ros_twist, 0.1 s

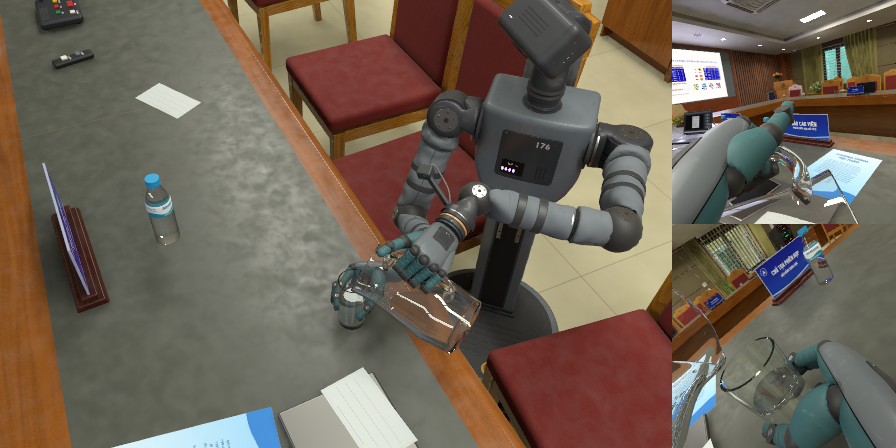R 518 -262 53, 92 -18 -34, -20 -98 -1, 35, tips 15 15 124, 26 64 125, 11 66 126, -10 43 56, -22 42 51. L 567 -168 231, 54 -53 -65, -82 -14 -56, 0, tips 64 -95 80, 22 -39 59, 5 -42 53, -12 -43 55, -29 -45 61. Camera 1260 13 1101, -65 -26 -72, -36 93 -1

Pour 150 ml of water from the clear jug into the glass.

right_twist: {linear: {x: 0.000, y: 0.000, z: 0.000}, angular: {x: 0.00, y: 0.00, z: 0.00}}
right_gripper: {position: 0.021}
right_thumb: {thumb_x: 0.000, thumb_y: 0.000, thumb_z: 0.000}
right_index: {index_x: 0.000, index_y: 0.000, index_z: 0.000}
right_middle: {middle_x: 0.000, middle_y: 0.000, middle_z: 0.000}
right_ring: {ring_x: 0.000, ring_y: 0.000, ring_z: 0.000}
right_little: {little_x: 0.000, little_y: 0.000, little_z: 0.000}
left_twist: {linear: {x: 0.000, y: 0.000, z: 0.000}, angular: {x: 0.00, y: 0.00, z: 0.00}}
left_gripper: {position: 0.000}
left_thumb: {thumb_x: -0.026, thumb_y: -0.017, thumb_z: -0.010}
left_index: {index_x: 0.000, index_y: 0.000, index_z: 0.000}
left_middle: {middle_x: 0.000, middle_y: 0.000, middle_z: 0.000}
left_ring: {ring_x: 0.000, ring_y: 0.000, ring_z: 0.000}
left_little: {little_x: 0.000, little_y: 0.000, little_z: 0.000}
